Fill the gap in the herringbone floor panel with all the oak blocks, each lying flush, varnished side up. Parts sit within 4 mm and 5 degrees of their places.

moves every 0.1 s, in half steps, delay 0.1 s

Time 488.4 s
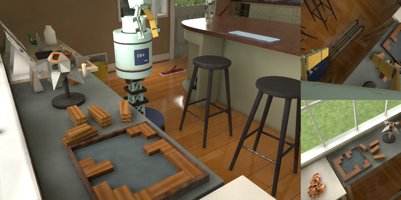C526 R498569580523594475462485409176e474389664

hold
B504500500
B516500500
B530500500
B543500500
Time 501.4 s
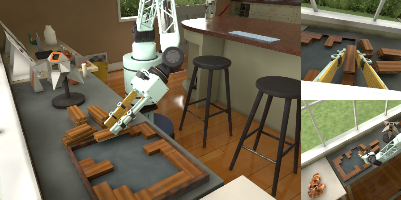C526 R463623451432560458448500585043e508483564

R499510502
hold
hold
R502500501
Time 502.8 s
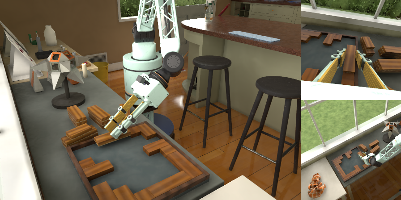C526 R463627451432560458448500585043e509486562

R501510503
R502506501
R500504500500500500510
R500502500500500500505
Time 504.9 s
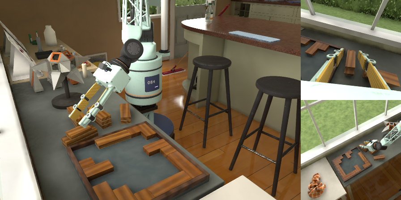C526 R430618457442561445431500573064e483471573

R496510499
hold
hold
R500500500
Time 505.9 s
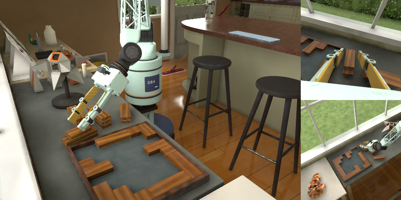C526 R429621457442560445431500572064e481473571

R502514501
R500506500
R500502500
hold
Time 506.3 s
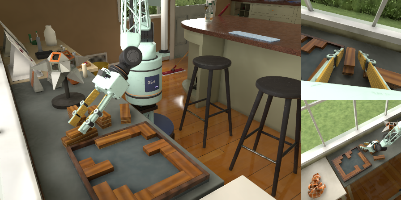C526 R429624458442560445431500572064e481475570

R500500500500498500470
hold
hold
hold
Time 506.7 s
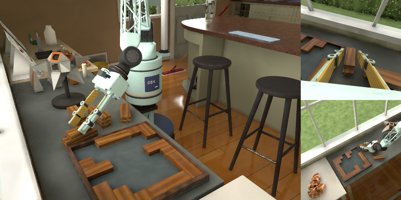C526 R429625458443560444430500572054e481475570

hold
hold
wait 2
R501488496504496498500
R502476489508492498500
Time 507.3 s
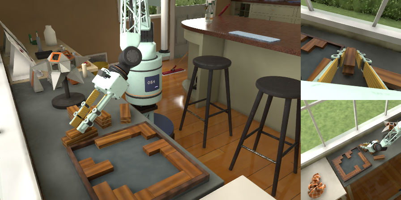C526 R429624458443561444430500571043e481475570

R502474482513482494500
R503484473515474491500
R501486472515470488500
R504488472512466489500
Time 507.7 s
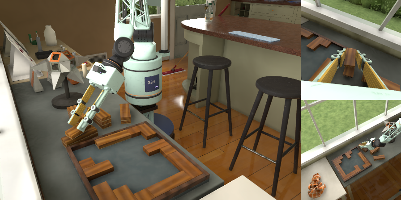C526 R430620453453568444421495561043e477471574

R503492473509464489500
R504496472509464489500
R504494472507464490500
R503494473504464491500
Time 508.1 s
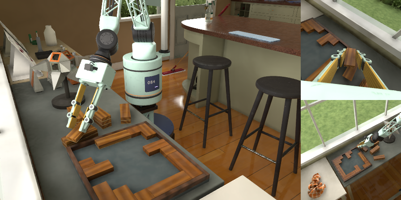C526 R431619447472576441408496539043e469469577

R504492472501462491500
R505496474500462493500
R503494471497464493500
R503494471496464492500
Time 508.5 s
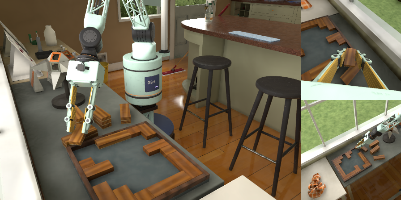C526 R432619443492578438401500513043e460470577

R503500478496464492500
R504498476492464495500
R504500476487464494500
R503502478487464494500
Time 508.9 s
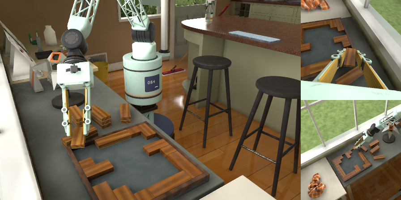C526 R433618437511575435401503486043e452474576

R502504479484464495500
R504506483483466493500
R502510482483468493500
R502514482482470495500
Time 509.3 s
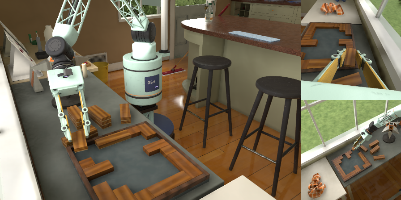C526 R434619433530568433408503462043e442482572

R502520487483478496500
R500522493488486497500
R499520497492494497500
R500516500
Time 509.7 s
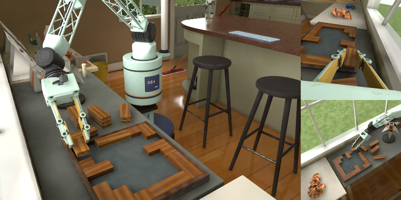C526 R434623430541561432414500448043e435491568

R499510502500500500500
R499506502
hold
hold
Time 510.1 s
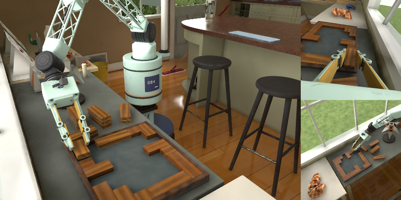C526 R434625430541560432415500448043e434493567

hold
R500504500
R502508501
R500510500
R500508500
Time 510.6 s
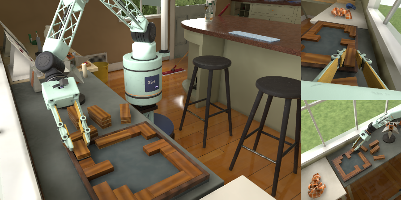C526 R434626430541561432415500448043e434493567

R500508500
R498510499
R498512499
R498510499
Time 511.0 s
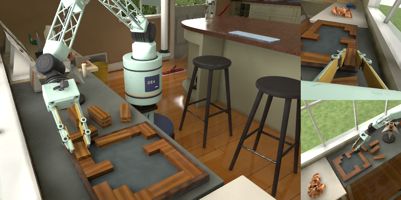C526 R434628430541561432415500448043e433495566

R497506501
R499504502500500500510
R500502500500500500506
hold
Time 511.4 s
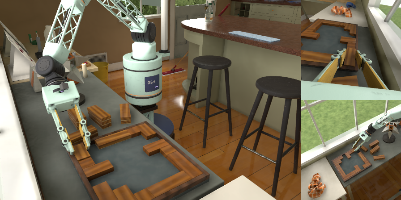C526 R434630430542560432415500448043e433496565

hold
hold
hold
R502480501
R502458504500500500515
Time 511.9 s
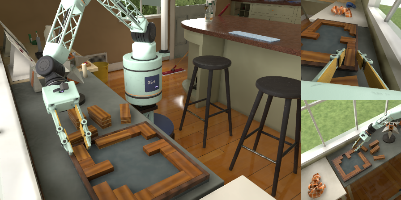C526 R434630430542561432415500448049e433496565

R506436516500502500500
R512430529500504500500
R525432553500506500500
R534446572503510499500
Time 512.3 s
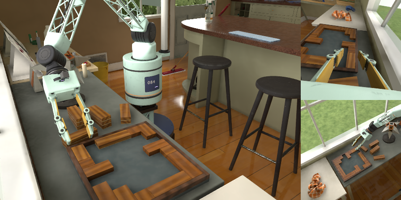C526 R435617433540560431414500449064e436486571

R541466587503512499500
R544480596503512499500
R548494598503512499500
R547502600503512499500
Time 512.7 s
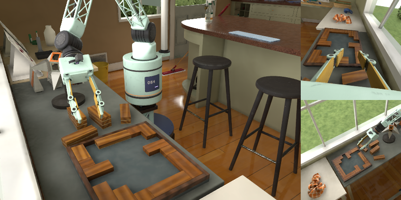C526 R443608452533559427409500458064e444468584

R547508600504512501500
R548512598504512501500
R551514598503512499500
R546518597504512498500
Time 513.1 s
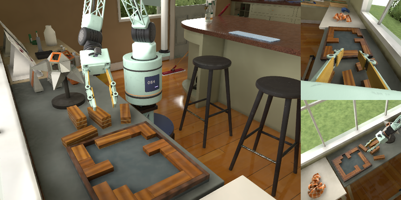C526 R453609474524559423405499469064e453456595

R546524597504510498500
R547528593504510501500
R540536581504510501500
R532540564503508499500
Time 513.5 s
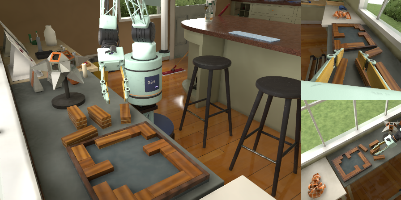C526 R463613495516559421402499479064e460451599

R520546539503504499500
R511542519503502499500
R503530507
R502516501
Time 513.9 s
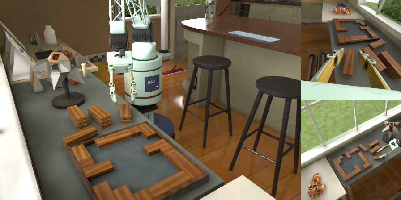C526 R468622505512560421401499484064e463455594

hold
hold
hold
hold
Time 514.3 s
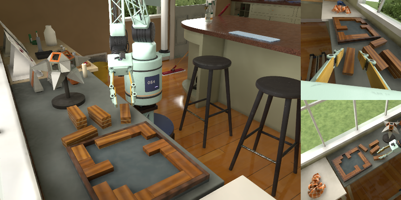C526 R468624505513560421401500484064e462456592

R500510500
R502520501500502500500
R500522500
R502518501500502500500
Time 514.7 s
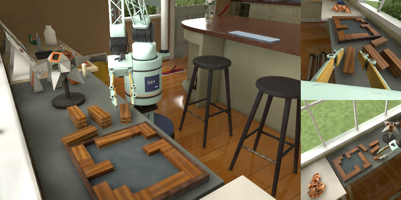C526 R468626505512561421401500484064e462458590

R499514502
R502508501
R500502500
hold
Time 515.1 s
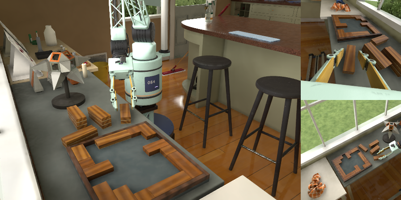C526 R468629505512561421401500485064e462461587

R500500500500500500470
hold
hold
hold
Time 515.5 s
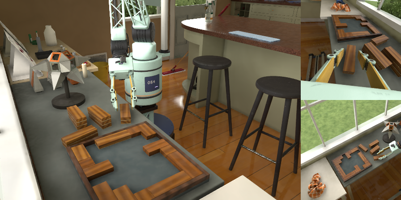C526 R468629505512560421401500485058e462461587

hold
hold
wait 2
R499484497501502498500
R501468491503502495500
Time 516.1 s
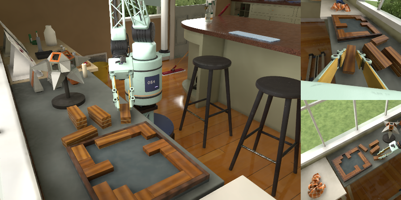C526 R468629505512560421401500485043e462461587

R501458477509506489500
R501458458515510481500
R505466446520514480500
R505474438523516484500
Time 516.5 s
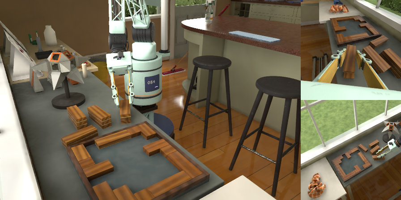C526 R468621500513564424401510490043e465453595

R506482437522520488500
R506486439522524493500
R508490443521526497500
R509492446519526500500
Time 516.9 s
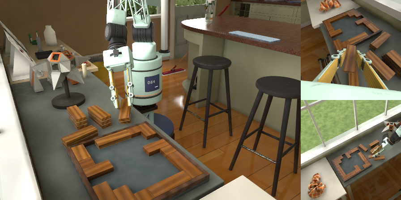C526 R469617487511576436402520507043e471450598

R507492452514524504500
R507494459510522507500
R508494462508522505500
R507492459507524507500
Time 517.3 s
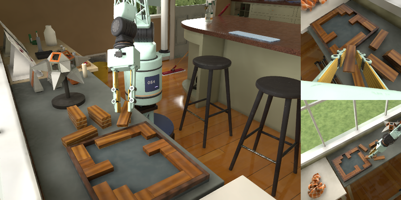C526 R471617477498583445405516527043e479452594

R506494458507524512500
R504490454503526514500
R507494452499530516500
R510498456498532518500
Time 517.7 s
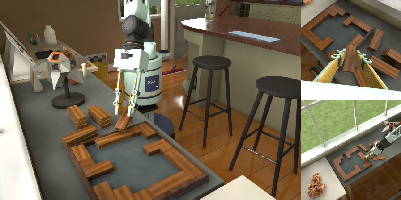C526 R473616468483586452411508545043e487456589

R511500457494532520500
R512504460491530521500
R512506460488528521500
R511508464487528523500
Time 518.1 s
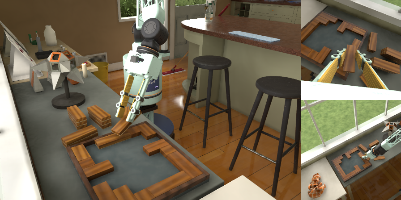C526 R475616459462582457424499565043e498464580

R513510466485528523500
R514514468482524524500
R511520472480522523500
R511524476481518518500
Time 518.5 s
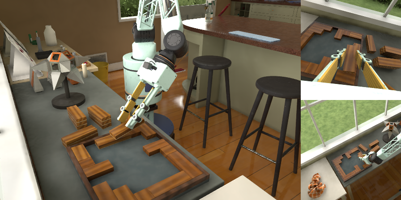C526 R477618451442571460440496580043e510476570

R508530484485510512500
R503530492490504508500
R501522498
R502514501
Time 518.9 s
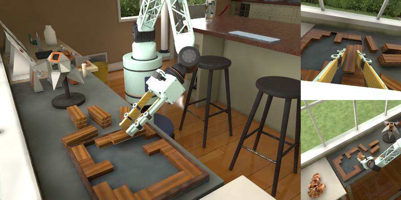C526 R478623447432560459448500586043e517487563

R502506501
R500506500
hold
hold
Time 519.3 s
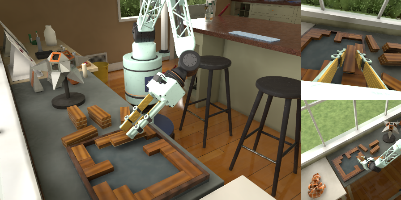C526 R478625447432560458448500585043e518488562

hold
R500502500
R500506500
R500508500
R500508500
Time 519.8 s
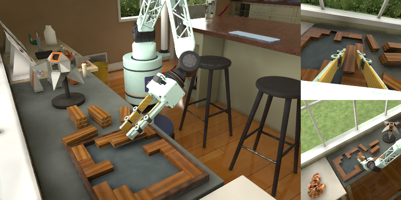C526 R478626447432560458448500585043e518489562

R502510501
R501510503
R501510503
R501510503
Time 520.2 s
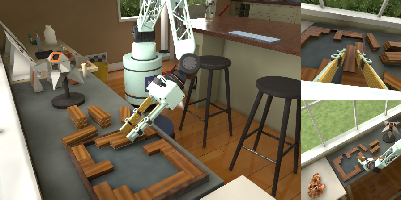C526 R479628448432560458448500585043e518490561

R502508501
R500506500500500500510
R500502500500500500505
hold
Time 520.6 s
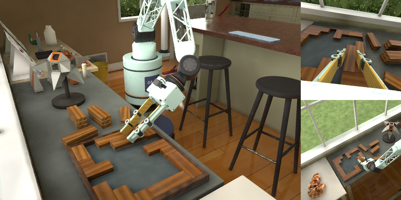C526 R479629448432560458448500585043e518491561

hold
hold
hold
R493486503
R486470510500500500540
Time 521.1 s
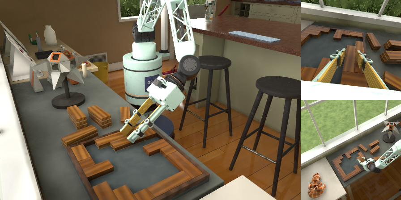C526 R479629448432560458448500585049e518491561

R466464526500500500540
R445470540500498500540
R427476550500498500540
R419482557500500500540
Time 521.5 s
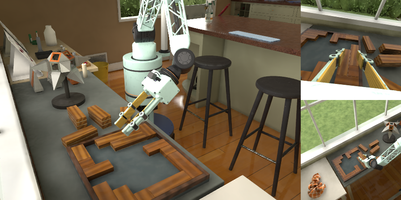C526 R472623453432559457447500585059e514483565

R417488558502502501540
R417488558502502501540
R417492558502500501540
R416494559501502503538
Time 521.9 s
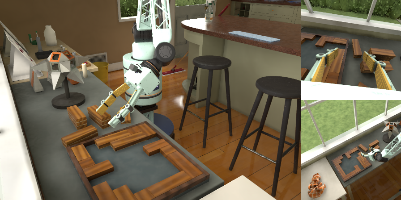C526 R454620466432559456446501584116e502473572

R417496558501502503500
R418496559
R416496559502502501500
R421498555
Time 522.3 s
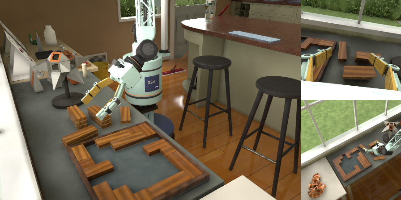C526 R435618479432558455445500583154e491467577

R428502551501500503500
R441504543
R456506531
R471510519
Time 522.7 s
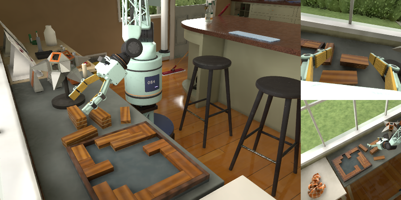C526 R419619490432558454444500583154e480464581

R486514510
R496510502
R500504500
hold
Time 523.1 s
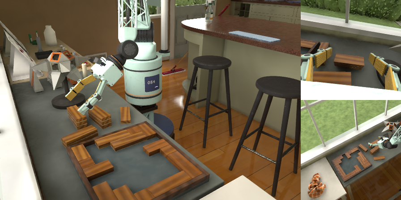C526 R415621493432557454444500583154e477465580

hold
hold
R500510500
R501520498
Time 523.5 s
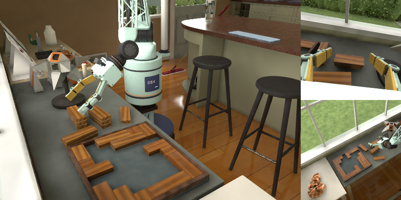C526 R415621493432557455445500583154e478465580

R501524498
R500520500
R500514500
R500506500
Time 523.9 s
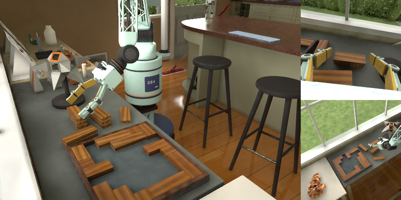C526 R415626493432557455445500583154e477468576

R500502500
hold
R500500500500500500470
hold
hold
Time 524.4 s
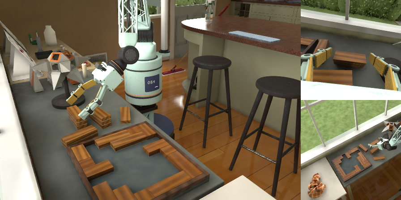C526 R415626493432557455445500583154e477469576

hold
hold
hold
hold
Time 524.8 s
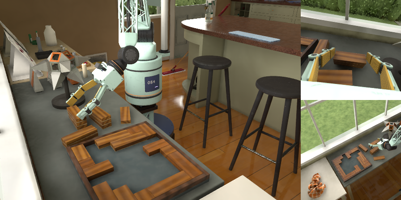C526 R415626493432557455445500583133e477468576

hold
R505488489
R513478477
R525478454
R537482429
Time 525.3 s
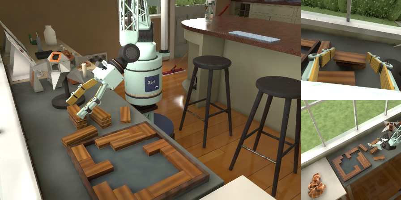C526 R417623489432557455445499583133e478468577

R544490414500502500500
R548494409
R548498405497500501500
R549498403
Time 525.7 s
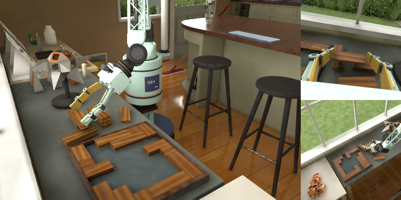C526 R427621470431558458447498585133e485472572

R548500405
R548502405
R548504405
R546504408496498502500
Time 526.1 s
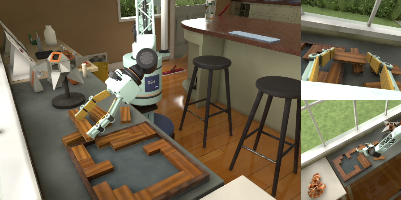C526 R438622449430559459448498585133e493482564

R542506418
R534506429494498501500
R524510449
R516512468
